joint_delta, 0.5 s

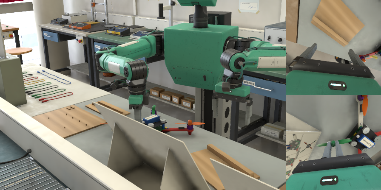R joints 89 5 -83 67 -94 97 -56, 668 49 119, -1 -1 -100, -89 -46 1, 15. L joints 105 63 -96 102 98 -95 -143, 564 384 170, 0 0 -100, -3 -100 0, 110. Torso joints 594. Base. Camera 1688 825 680, -76 -56 -33, -58 81 -4

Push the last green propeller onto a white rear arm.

R482420482409482466453485 L500499500500500500501500 B500500500
